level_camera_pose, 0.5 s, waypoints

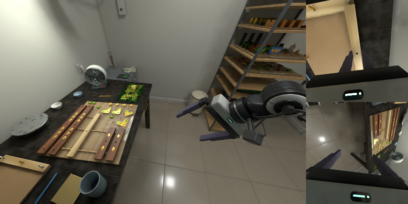R 158 350 253, -46 83 32, -71 -56 43, 128. L -806 541 44, 0 100 0, -98 0 18, 33. Base. Camera 597, 0 65 76, 100 0 0
R540587313454583532429444543128 L299635261500600500402500518033 B500500500

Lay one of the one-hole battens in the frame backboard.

L299639261500600502402500518000
